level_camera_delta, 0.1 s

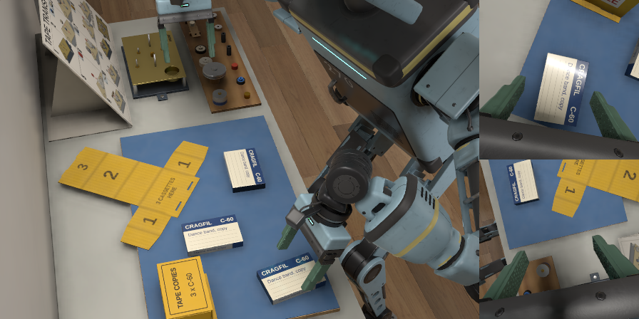R -107 848 1164, 9 91 -40, -98 1 -20, 86. L 102 970 704, -37 92 -16, -40 1 92, 87. Base. Camera 1046, 0 71 71, 100 0 0

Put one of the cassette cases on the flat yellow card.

R500500500 L500502499500498499500 B500500500
